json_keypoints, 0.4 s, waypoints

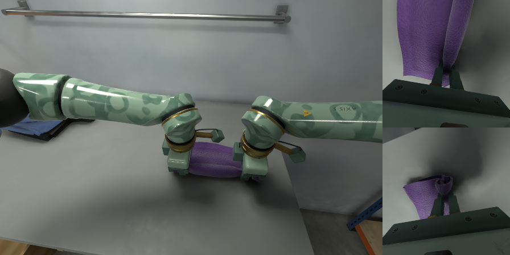R 524 -92 839, 14 0 -99, -99 0 -14, 12. L 519 77 838, 15 0 -99, -99 0 -15, 16. Base. Head 8 40. Camera 207 12 1252, 76 11 -64, 14 -99 0
{"right": {"points": [507.3, -91.7, 957.9, 539.9, -92.0, 841.3, 508.2, -91.9, 836.8]}, "left": {"points": [501.2, 76.8, 956.7, 501.6, 77.1, 835.4, 536.9, 77.1, 840.8]}, "base": [0.0, 0.0, 0.000], "head": [0.141, 0.698]}

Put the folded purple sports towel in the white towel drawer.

{"right": {"points": [509.2, -92.0, 964.2, 539.6, -92.6, 847.4, 513.5, -92.4, 843.5]}, "left": {"points": [505.1, 78.0, 962.3, 508.1, 78.3, 841.6, 536.1, 78.4, 845.6]}, "base": [0.2, 0.0, 0.000]}
